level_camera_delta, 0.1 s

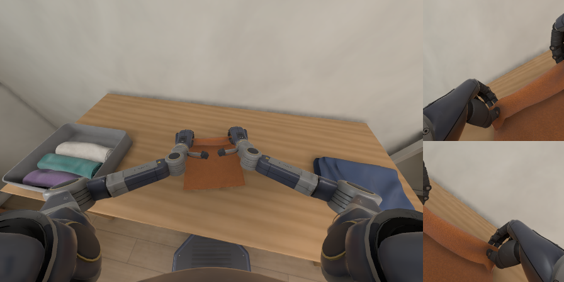R 99 567 469, -13 86 50, -3 -51 86, 5, tips 17 38 123, 22 58 126, 4 58 126, -13 52 122, -28 53 109. L -102 567 451, 8 86 51, 4 50 -86, 5, tips 17 -40 122, 21 -61 125, 4 -60 125, -13 -55 122, -28 -57 109. Base. Head 0 52. Camera 1425, 0 79 62, 100 0 0

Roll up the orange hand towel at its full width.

R501503488508500500495t500513496i499489496m500494497r501500500l500499500 L501502488508500500495t500491496i499510497m500504498r500500500l500501500 B500500500 E501500
